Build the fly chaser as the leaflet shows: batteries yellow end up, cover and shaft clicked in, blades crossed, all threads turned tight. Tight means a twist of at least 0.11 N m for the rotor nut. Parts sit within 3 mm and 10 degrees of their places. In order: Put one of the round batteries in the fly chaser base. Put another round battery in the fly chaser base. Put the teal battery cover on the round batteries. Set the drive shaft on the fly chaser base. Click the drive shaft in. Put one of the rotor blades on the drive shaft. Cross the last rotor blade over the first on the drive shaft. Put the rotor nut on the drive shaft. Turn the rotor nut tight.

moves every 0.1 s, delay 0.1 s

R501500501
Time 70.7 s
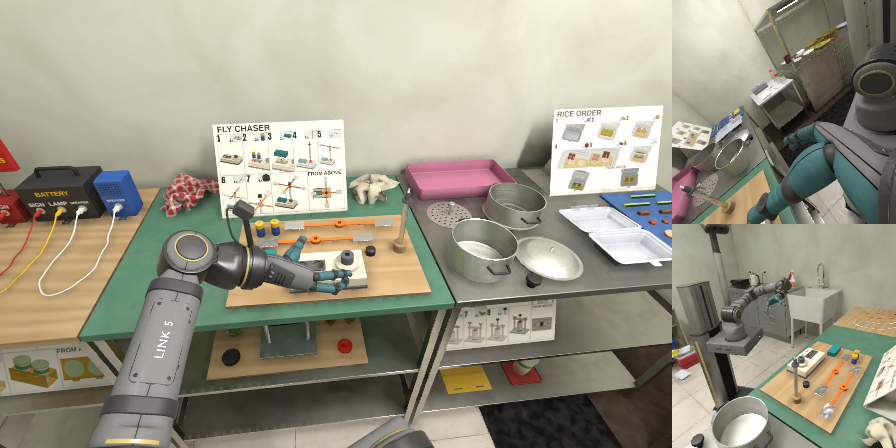C539 R495598350549534580576529441081t513490603i518589604m503590605e462596253 E471539

Rm500499500
Ri498500500m500484499
Ri496500500m500463488
Ri496500500m501453468
Ri497500500m502466463
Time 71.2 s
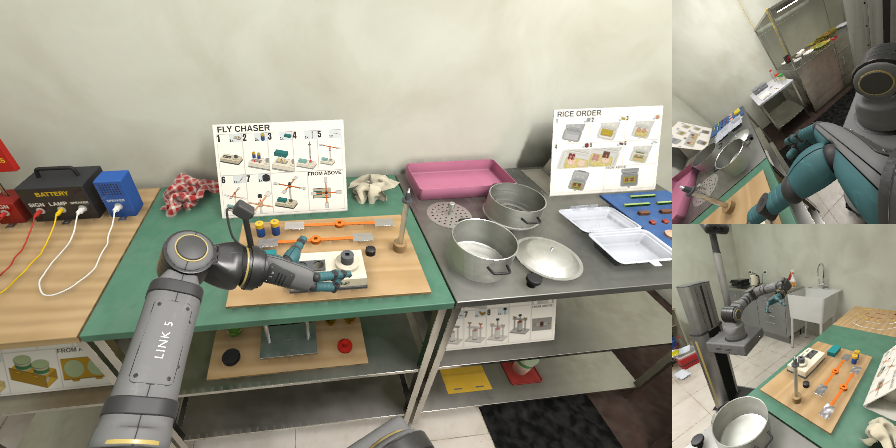C539 R495598350549534580576529441068t513490603i514589604m504551592e462596253 E471539

hold
hold
Rm500499494
hold
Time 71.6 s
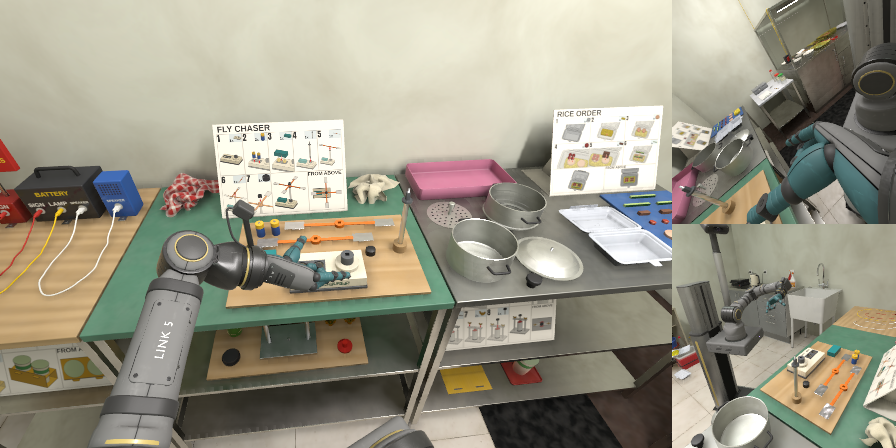C539 R495598350549534580576529441061t513489603i513589604m505537565e462596253 E471539

R501497501
R501490501e500490500
R501481501e500481500
R501476501e500475500
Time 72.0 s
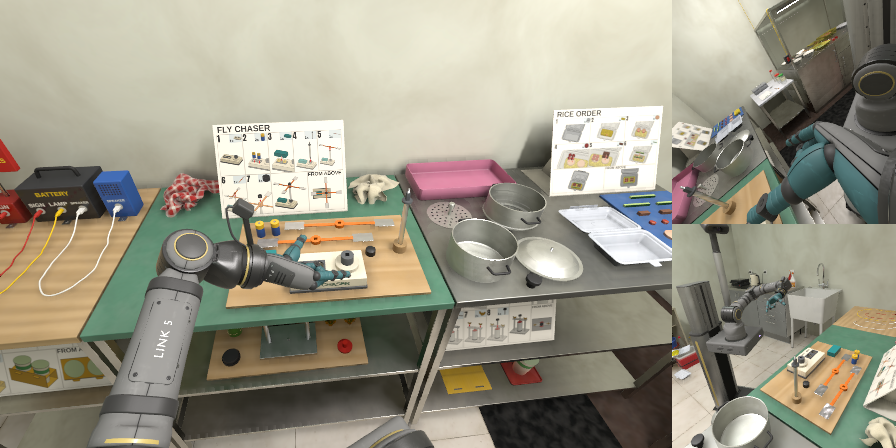C539 R495596350549534580576529441061t513489603i513589604m505536563e462594253 E471539

R501478501e500477500
R500485501e500484500
hold
hold
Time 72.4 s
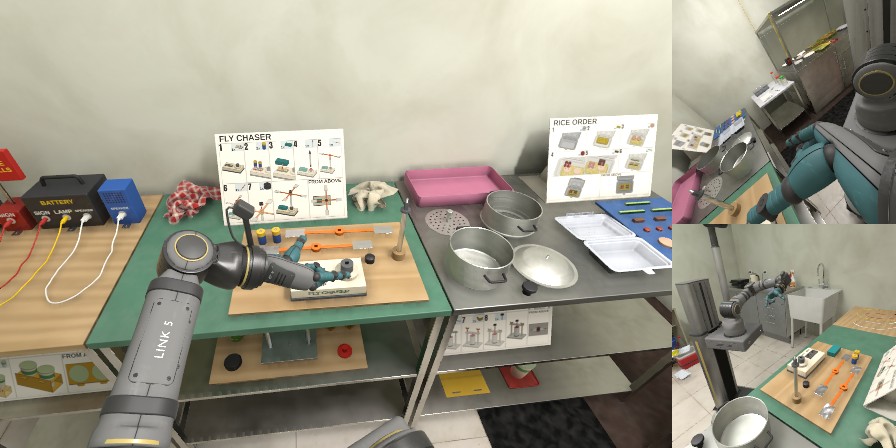C538 R496599352549534580576529441061t513489603i513589604m505536563e463597255 E471539

hold
hold
B503498494
B508494480
B514488463
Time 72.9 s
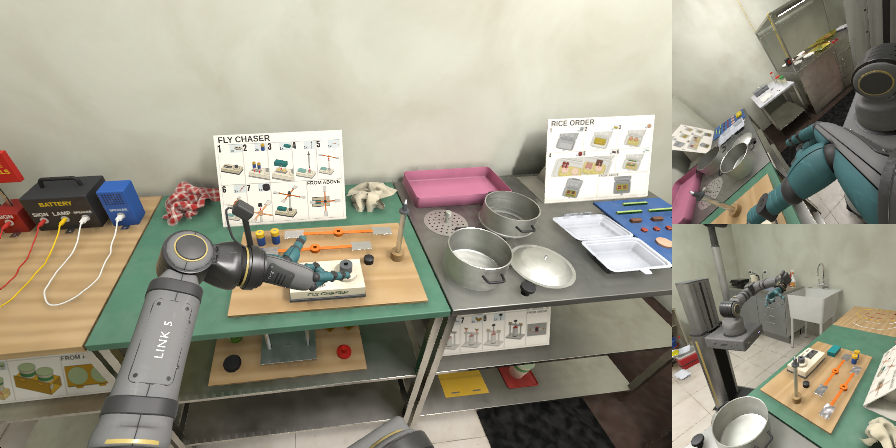C538 R498599353550534579575529440061t513489603i513589604m505536563e463597257 E471539

B520482448
B525478436
B527475428
B528474425
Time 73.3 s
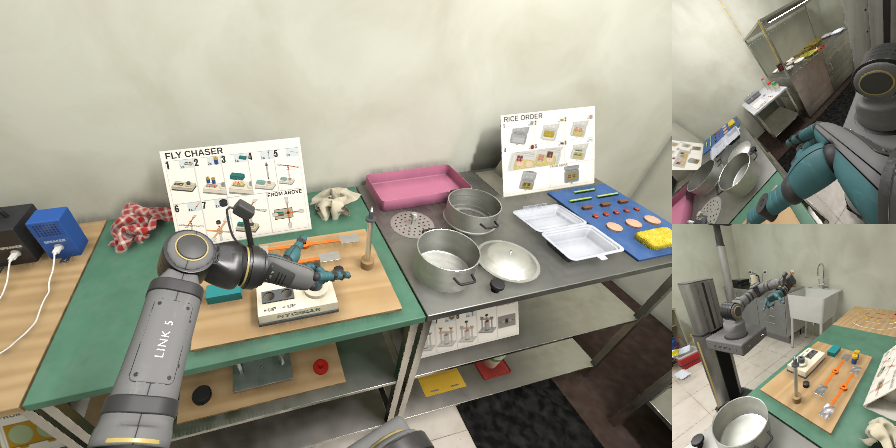C539 R499599357553534577572529437061t513489603i513589604m505536563e460597261 E471539

B527474427
B525477433
B521481443
B516486458
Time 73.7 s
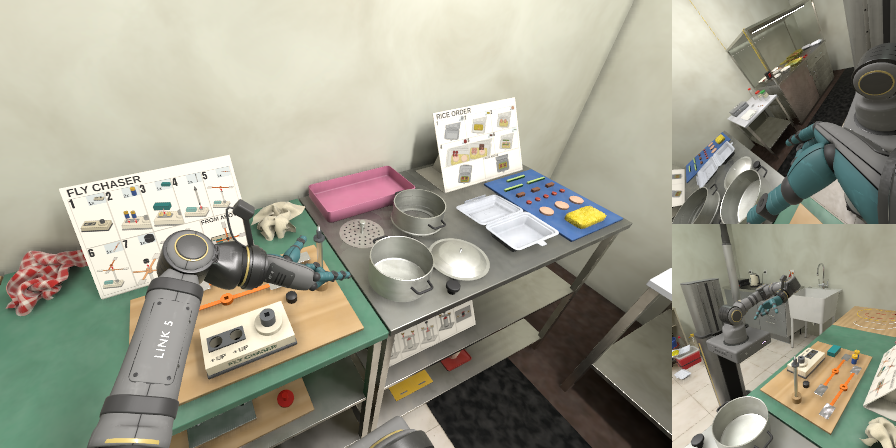C539 R502601358552535578574529439061t513489603i513589604m505536563e465599261 E471539

B510492475
hold
hold
hold
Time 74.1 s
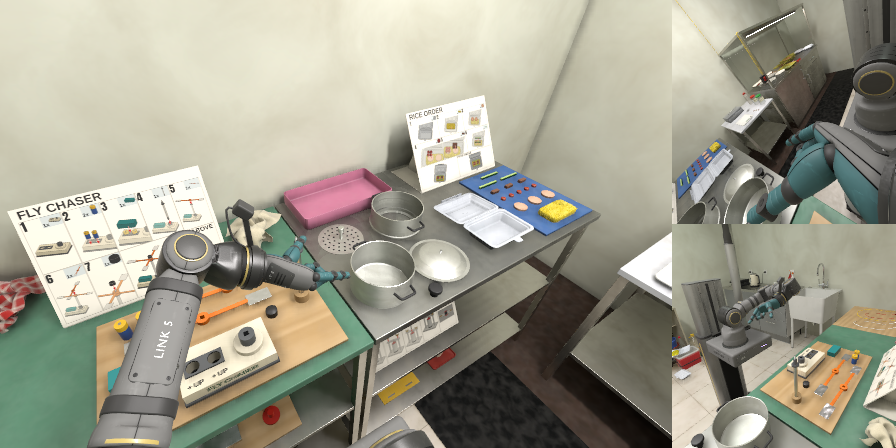C540 R495602349549534580576529441061t513489603i513589604m505536563e461599252 E471539

hold
hold
E507503
E530512
E562524
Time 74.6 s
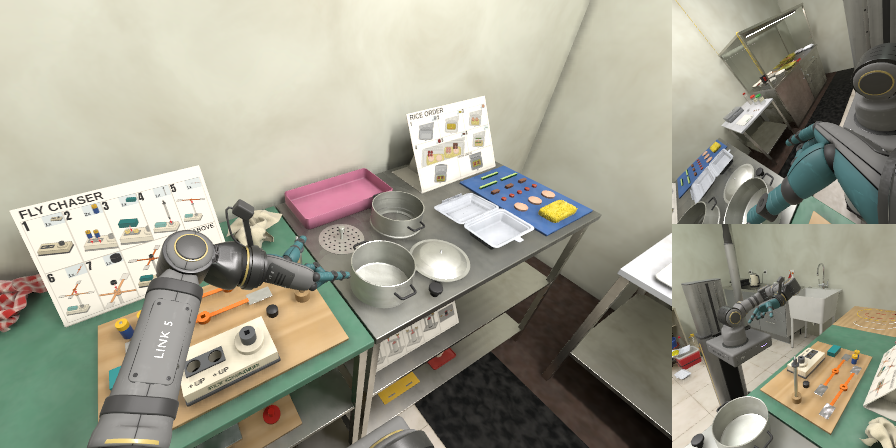C540 R496601350549534580575529441061t513489603i513589604m505536563e461599253 E472539

E591536
E603540
E592536
E562524
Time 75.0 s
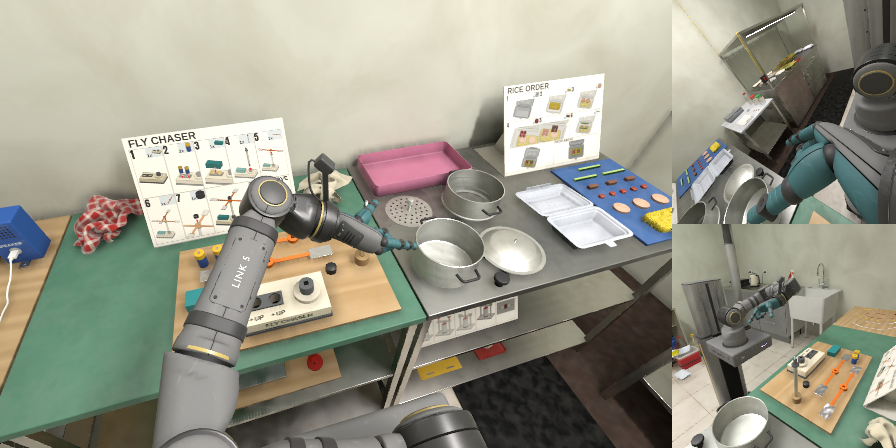C544 R524598348567534566559529425061t513489603i513589604m505536563e468596262 E491547

hold
hold
hold
hold
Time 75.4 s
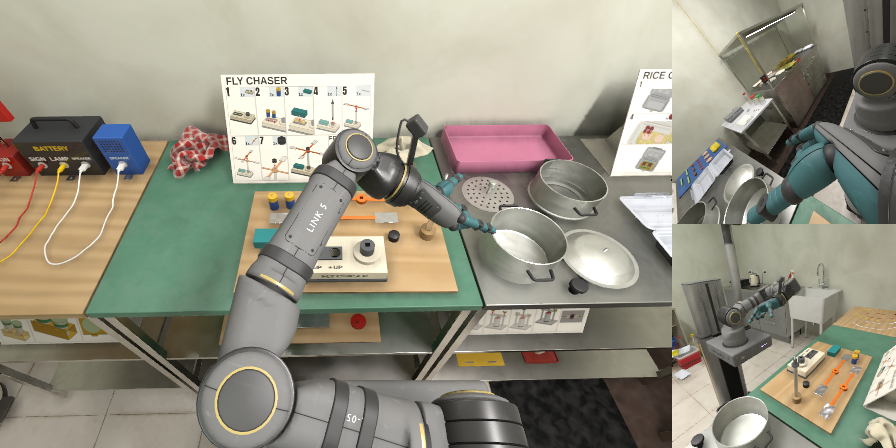C551 R556595340582534546538529412061t513489603i513589604m505536563e479593271 E500550

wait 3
R501499502500499501500
R500499504499496502500
R498497509498492504500
R496496513496486506500
